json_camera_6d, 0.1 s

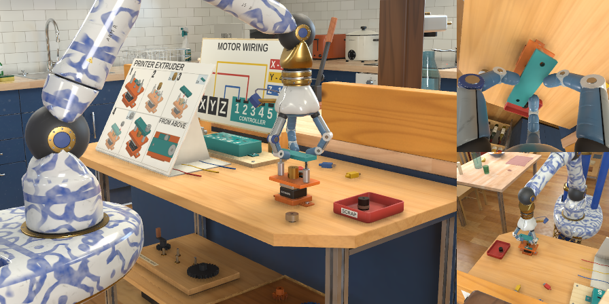R 142 10 1227, 3 98 21, 80 -15 57, 38, tips 0 -30 132, 21 14 131, -21 14 131. Base. Camera 375, -3 -98 -22
{"arm": {"position": [0.142, 0.010, 1.227], "rotation": [-0.593, -0.154, 0.790, 0.804, -0.153, 0.574], "gripper": 0.038, "thumb": [0.000, -0.030, 0.132], "index": [0.021, 0.014, 0.131], "middle": [-0.021, 0.014, 0.131]}, "base": [0.000, 0.000, 0.000]}

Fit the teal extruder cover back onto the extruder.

{"arm": {"position": [0.142, 0.015, 1.228], "rotation": [-0.592, -0.146, 0.793, 0.805, -0.154, 0.573], "gripper": 0.024, "thumb": [0.000, -0.027, 0.131], "index": [0.020, 0.011, 0.130], "middle": [-0.020, 0.012, 0.131]}, "base": [0.000, 0.000, 0.000]}
